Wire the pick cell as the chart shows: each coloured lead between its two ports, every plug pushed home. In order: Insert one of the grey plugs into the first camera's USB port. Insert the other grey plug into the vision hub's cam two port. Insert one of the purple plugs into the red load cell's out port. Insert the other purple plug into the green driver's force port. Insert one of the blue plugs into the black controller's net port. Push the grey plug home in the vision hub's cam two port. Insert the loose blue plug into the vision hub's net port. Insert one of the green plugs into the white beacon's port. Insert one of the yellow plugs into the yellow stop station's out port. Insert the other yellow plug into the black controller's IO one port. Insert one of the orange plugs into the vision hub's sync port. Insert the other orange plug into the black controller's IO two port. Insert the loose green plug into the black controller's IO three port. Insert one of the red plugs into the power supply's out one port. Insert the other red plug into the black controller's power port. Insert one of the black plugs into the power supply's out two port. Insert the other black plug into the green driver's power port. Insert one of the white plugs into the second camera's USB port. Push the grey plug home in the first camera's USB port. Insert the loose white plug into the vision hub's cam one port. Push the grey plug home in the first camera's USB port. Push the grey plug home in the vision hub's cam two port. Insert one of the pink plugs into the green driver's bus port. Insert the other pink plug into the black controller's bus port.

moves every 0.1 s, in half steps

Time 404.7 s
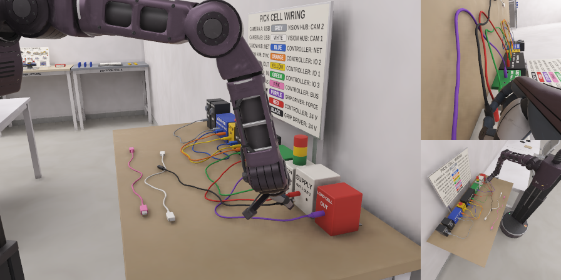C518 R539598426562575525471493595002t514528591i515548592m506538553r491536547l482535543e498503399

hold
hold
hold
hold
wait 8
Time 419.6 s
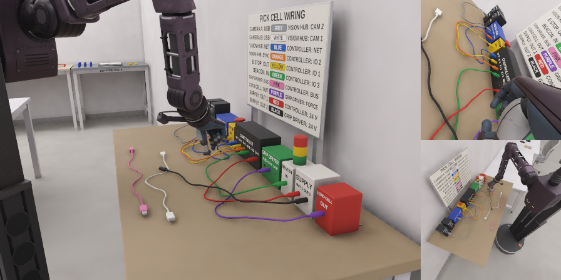C518 R495580466517598497537496593011t515523591i515556592m505536562r492534555l482533550e473473433

R418512590517526543500
R419520589517528543500
R419532587519528542500
R422540585522526538500
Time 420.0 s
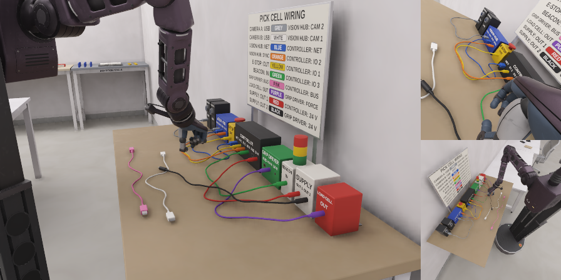C518 R479585482490599508555498584011t515523591i515556592m505536562r492534555l482533550e475479433

R421546584523526536500
R428546579524526533500
R437542565519522527500
R453532547515516519500
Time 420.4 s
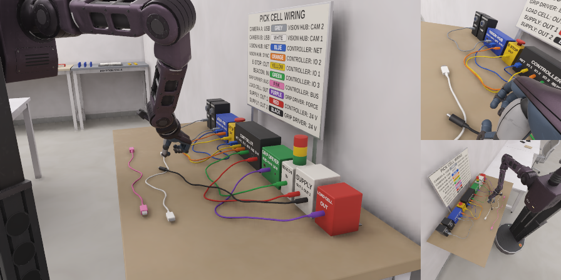C518 R465593496473593525567500574011t515523591i515556592m505536562r492534555l482533550e476496433

R473518528
R488508512504504505500
hold
R500500500500500500500
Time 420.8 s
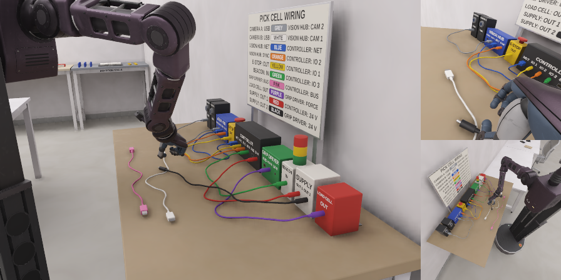C518 R463595499470591528569500572011t515523591i515556592m505536562r492534555l482533550e476502433

hold
hold
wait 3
R492510506497500497500t500501500i500499500
R483522510495500494500
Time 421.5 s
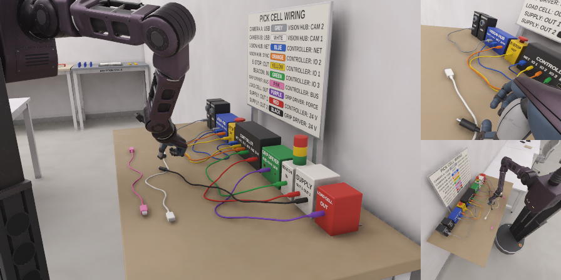C518 R463596499471592527569500572010t515523591i515556592m505536562r492534555l482533550e476502433

R474536516491500491500
R471544518491500491500
R475542518
R482532513
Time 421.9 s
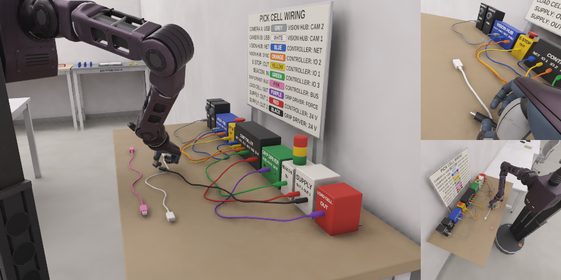C518 R458604502476594523569500572009t515524591i515556592m505536562r492534555l482533550e474512435

R489524509499500498500
R492520506
R494518505
R495516504t500498500i500502500
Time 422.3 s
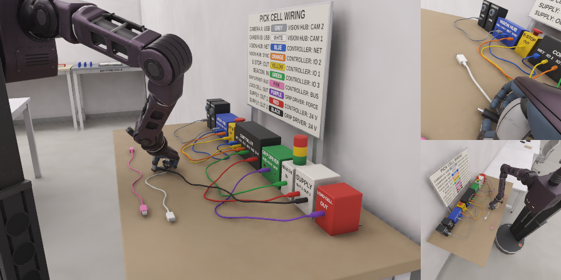C518 R457608503476594523569500572009t515524591i515556592m505536562r492534555l482533550e473517436

R498510505
hold
R507500497m500500501
R513502490i499501500
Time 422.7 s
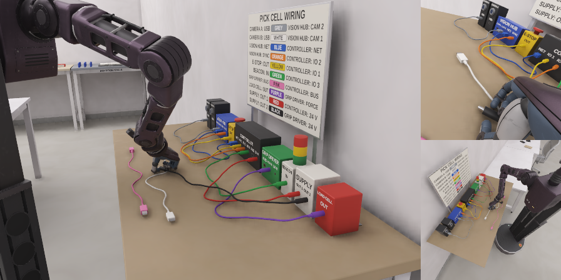C518 R458608503476594523569500572012t515522591i515557592m505536562r492534555l482533550e473518436

R511504491
R505506496
hold
Rt499499500
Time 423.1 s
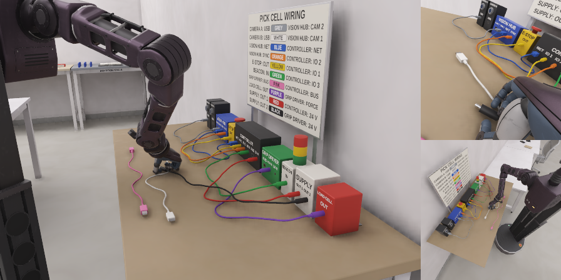C518 R459609502476594523569499572012t515522590i514557591m505536562r492534555l482533550e473517435

Rt498499500
Rt499505500i500496500
Rt499504501
hold
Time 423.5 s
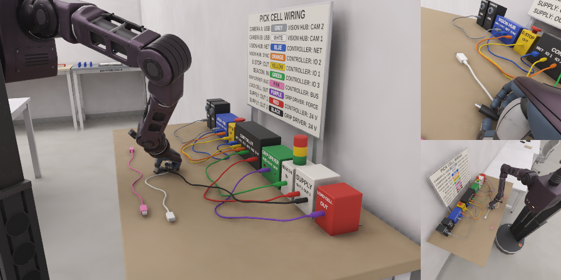C518 R459609502476594523569499572008t515525590i515555591m505536562r492534555l482533550e473517435

Rt500502500i501496500
Ri500496500
Rt499497500i500496500
Ri500496501
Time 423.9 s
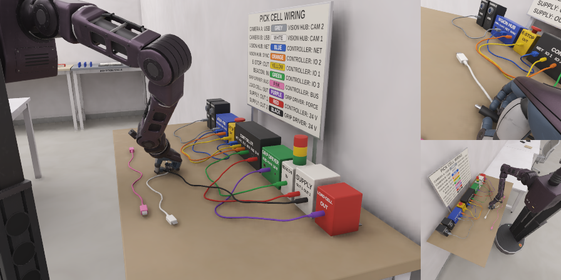C518 R459609502477594523569499572006t515525590i515552591m505536562r492534555l482533550e473517435

Ri500496501
Ri500495501
Ri501495500
Ri501495500
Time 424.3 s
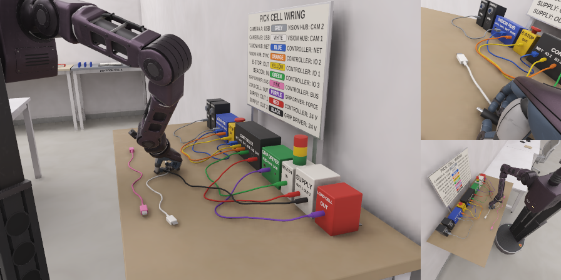C518 R459609502477594523569499572006t515523590i516547592m505536562r492534555l482533550e473517435

Ri501495500
Ri500495500
Rt500501500i500498499
Rt500505499i500496497m500500498r500500499l500500499
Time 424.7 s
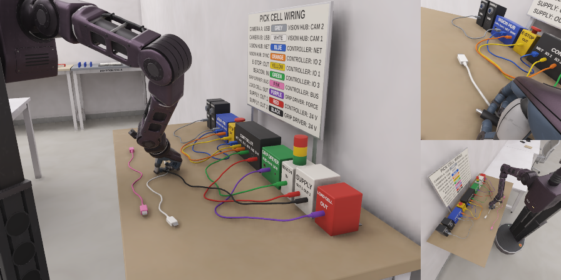C518 R459609502477594523569499572005t515523590i516545592m505536562r492534555l482533550e473517435

Rt500509498i501494496m500500497r500500497l501500498
hold
Rt501507497i502492496m500500497l501501498
Rm500500497r500500498l501500498
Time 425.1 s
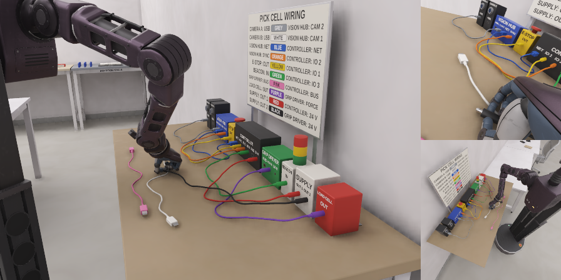C518 R459609501476594523569500572002t515526590i519545592m505536559r492534552l483533547e473517435

Rr500500498l500500498
Rt500507498m500500497r500500498l500500498
hold
Rm500500497r500500498l500500498
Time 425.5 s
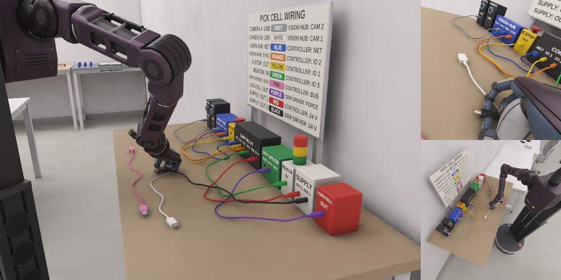C518 R459609502476594523569500572001t514527590i522544592m505536555r492534550l482533545e473517435

hold
hold
Ri495493496m500501499r500501498l500501499
hold
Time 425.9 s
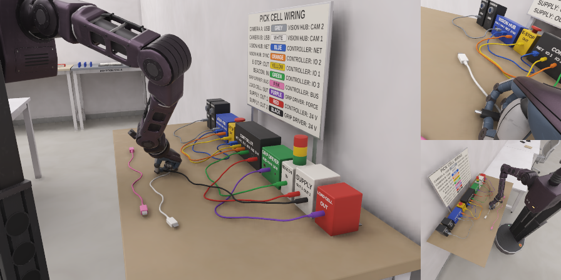C518 R459609502476594523569500572002t514527590i518545592m505537553r492534548l482534544e473517435

hold
Ri502490495r500501499l500501499
R500504500t501508497
R506482493t502510496i503488493
R514456487t502511495r499501500
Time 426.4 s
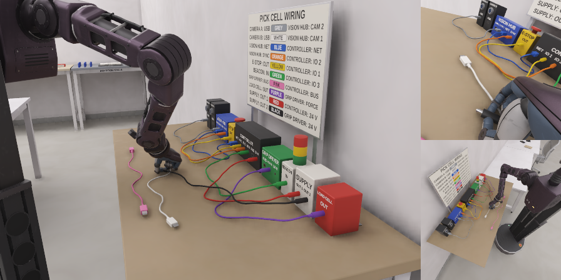C518 R459608501476594523569500572002t514526590i516545592m505537553r492535547l482535542e473516435

R520438482t502510496
R520438480t501507497i502491495m500501499
R513458485t501506498i502492496
R506480495t501505498i502493496
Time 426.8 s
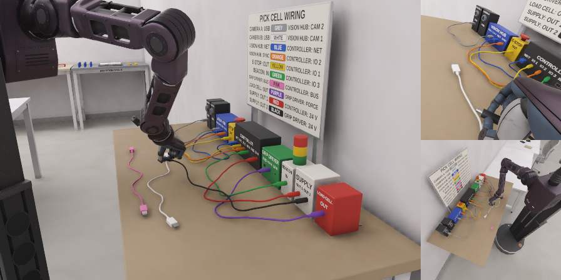C518 R463597497477594523569500572003t514526590i516545593m505538552r491536547l482535542e475504433

hold
hold
hold
hold
hold
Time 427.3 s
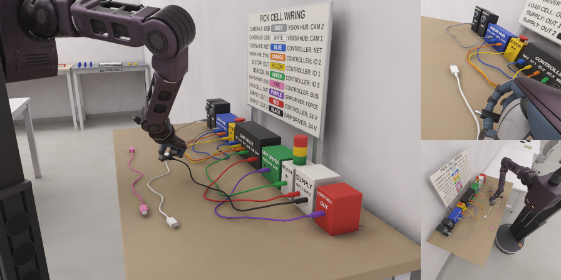C518 R463597497476594523569500572003t514526590i519545593m505538552r491536547l482535542e475503433

B501501497
B503503487
B508507470
B513511452
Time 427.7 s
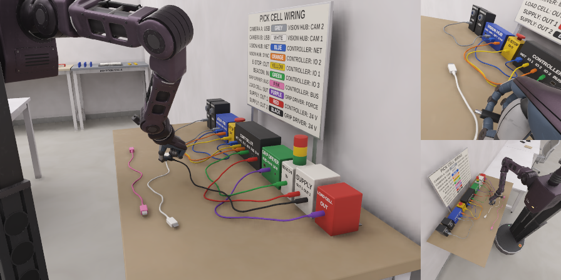C518 R464597495477594524572500570003t514526590i519545593m505538552r491536547l482535542e473503431

R497498503t502505498i498492495m500499501 B517514440
B518515433
B519515431
Rt502506498i502493496 B518515434
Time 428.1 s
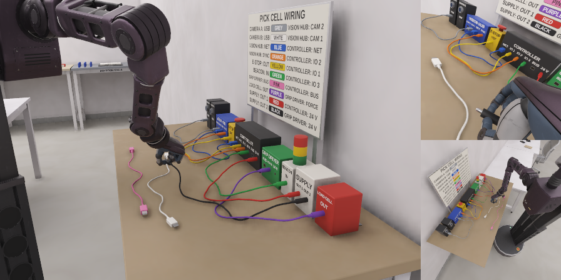C518 R464597486482594528583500555003t515526590i516545593m505537553r491536547l482535542e462503421

B515513444
B511510459
B506505477
hold
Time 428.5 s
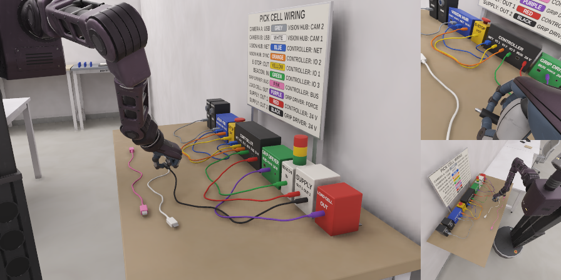C518 R464597480486594530590500544003t516526591i518545593m505537553r491536547l482535542e454503415

hold
hold
hold
hold
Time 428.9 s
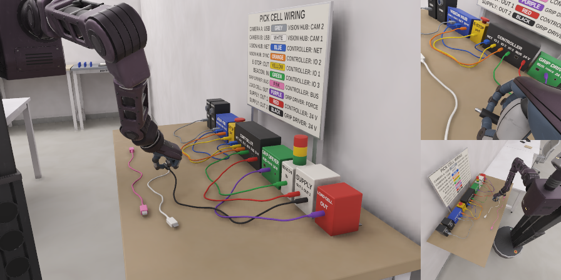C518 R464597479486594530590500544003t516526591i518545593m505537553r491536547l482535542e454503415

hold
hold
hold
hold
R514492498500514504500
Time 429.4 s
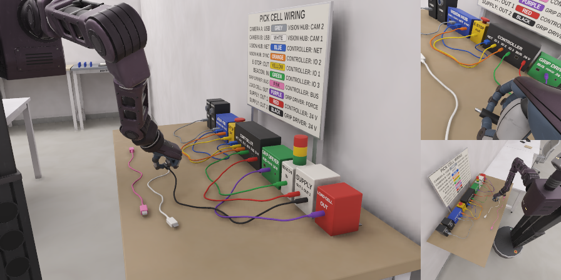C518 R464597479485594530590500544003t516526591i518545593m505537553r491536547l482535542e454503415

R532486492499530507500
R553478485499548512500
R560476482498558514500
R565476479500564515500
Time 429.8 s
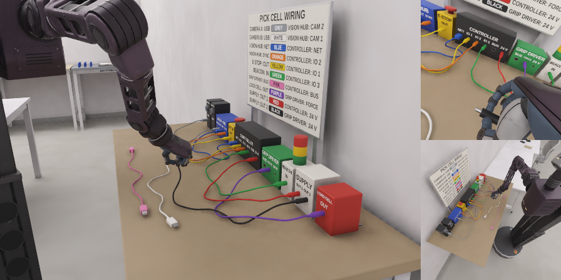C518 R474593476488594533599508514003t516526591i518545593m505537553r491536547l482535542e455500415

R566480481500566515500i499492495
R567484479503566516500t501508497i499491494
R565486479505566515500t501509496i500490494
R565492479508566514500t501510495i501489493
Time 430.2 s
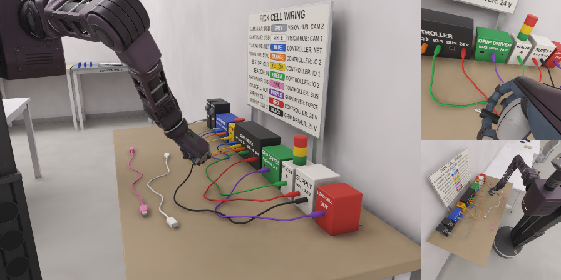C518 R487590472494591540594519471002t516526591i518545593m505537553r491536547l482535542e455498416

R563496480508566512500t502511495i500488492
R563502480509566511500t502512495
R563504480509566511500
R563510480511566510500
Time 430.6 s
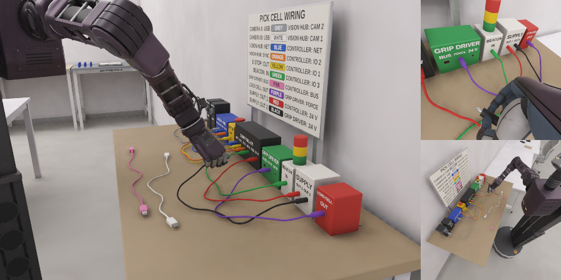C518 R500590468506589546571529436002t516526590i516545592m505537553r491536547l482535542e456502417

R562512481512566508500
R562516481513566505500
R559518480513562505500
R550516484512552503500
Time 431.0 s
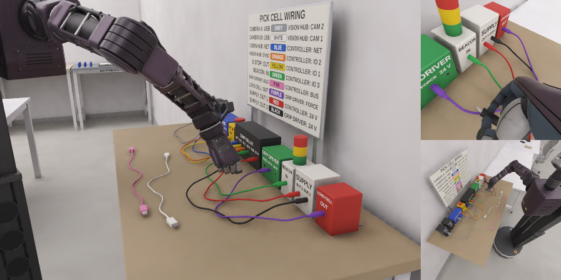C518 R513594464522585548538538416002t516526590i516545592m505537553r491536547l482535542e458509420

R534512489507540501500
R520506495504524500500
Rt500509496i502491495m500501499
Rt500506498i501494497
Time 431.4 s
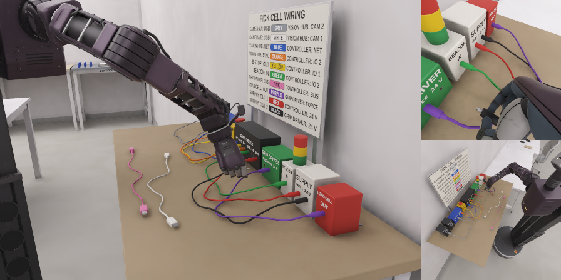C518 R516595463528583547525541412003t516526590i516545593m505538553r491536547l482535542e458513422

hold
hold
R512506503499496498500
R531512506498494496500
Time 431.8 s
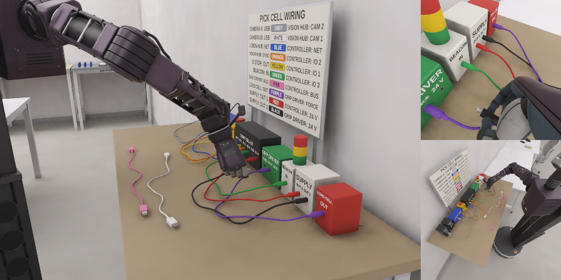C518 R518596463528583547527541413003t516526591i515545593m505538552r491536547l482535542e458514423

R550518508500490496500
R558520511500490496500
R552520509500490496500t500507497i502492495
R538514507500494496500t500508496i502491494
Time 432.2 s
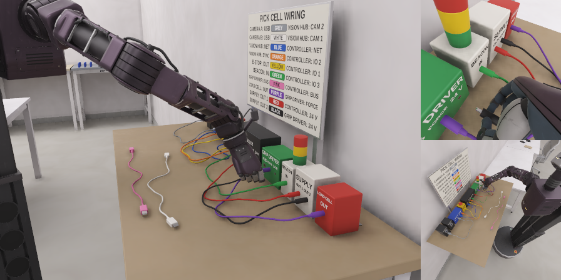C518 R528600465527583549533540415003t516526591i517545593m505538552r491536547l482535542e460521428

R521506504t500510495i502490493
R507500501499498498500i501489492
Rt501507497i501492495
Rt501505498i501494496
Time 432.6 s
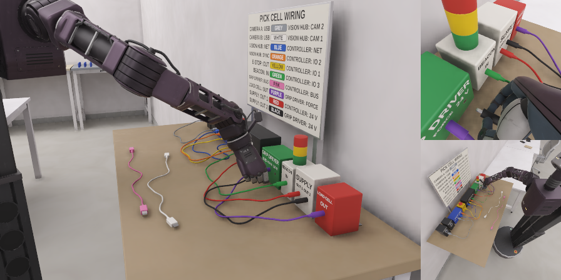C518 R530600465527582550535540415003t515526590i516545592m505538552r491536547l482535542e460522430

hold
R503500503500502500500
R511500504501506502500
R517500508500510504500
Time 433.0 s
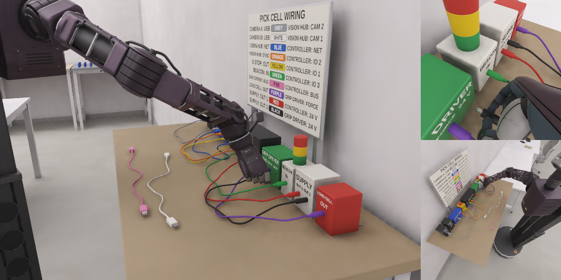C518 R531600465528582549532540414003t515526590i516545592m505538552r491536547l482535542e461523431

R519500507500510504500
R515500509500508504500
R511500506
R507500506
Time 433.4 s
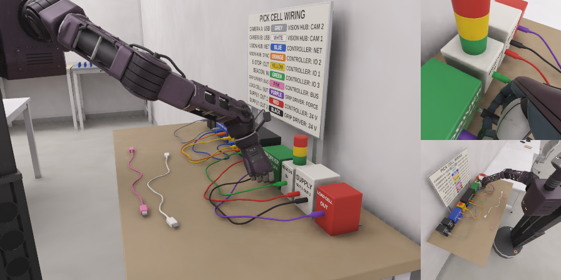C518 R534601467528583548527541413003t515526590i516545592m505538552r491536547l482535542e462525435

R505500502
R505498502
R506498504
R506498504
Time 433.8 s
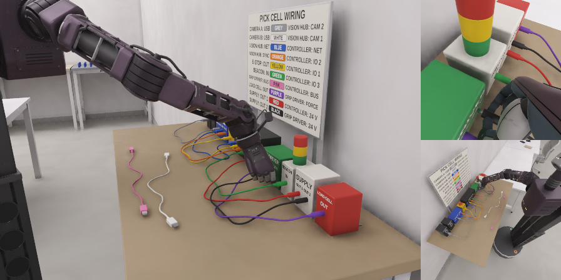C518 R536601467528583548527541413003t515526590i516545592m505538552r491536547l482535542e463526437

Rt501507497i502492495
Rt501508497i502490495
Rt501509496i502489494
Rt502510496i501488493
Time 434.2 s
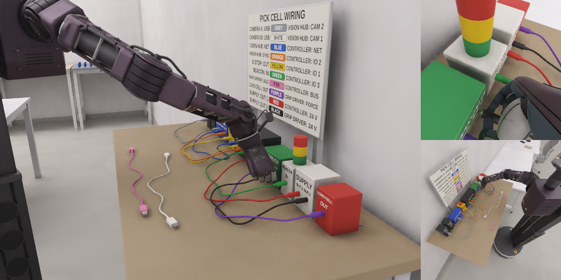C518 R536601466528583548527541413003t514526590i516545593m505538552r491536547l482535542e463526437

Rt503513494i503486490m500499501
R502498505500502500500t504519490i505481485l500500501
R506496508500504500500t504520489
R509496509500506500500i505481485
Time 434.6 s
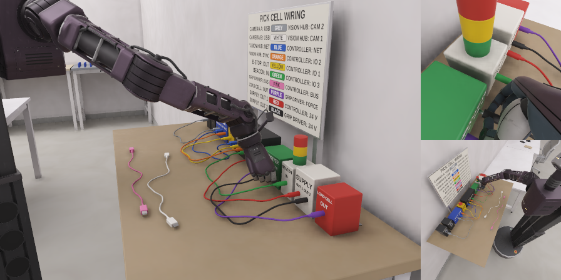C518 R536601467528583547526541412001t513527590i516545592m505537553r491536547l481535543e463527438

R509496511499506498500
R512496512499506498500
R512496512501506497500
R510496513
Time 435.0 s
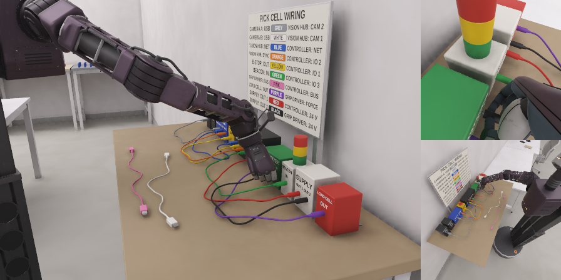C518 R537600467531583546522540411001t512528590i516545592m505537553r491536547l481535543e463527439

R509496511
hold
hold
R504496509500496500500
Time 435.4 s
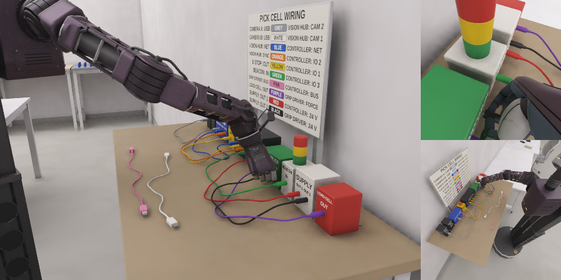C518 R537600467531583546522541411001t512528589i516545592m505537553r491536547l481535543e463528439

R501496508500492500500t504514493i503484489
R500496509500492500500t501505498i501494497
Rt499499500i500501500
Rt499497500i499502500
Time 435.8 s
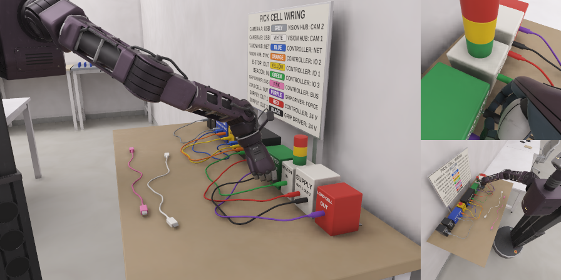C518 R537600468529583547525540412003t512527590i515548593m505537553r491536547l481535543e463527438

Rt500494501i500503499
Rt501494501i499506498m500499504r500498502l500500501
Rt502499500i500506498m500500505r500499503l501498503
Rt502503500i500505498m500500505r500498506l501498504
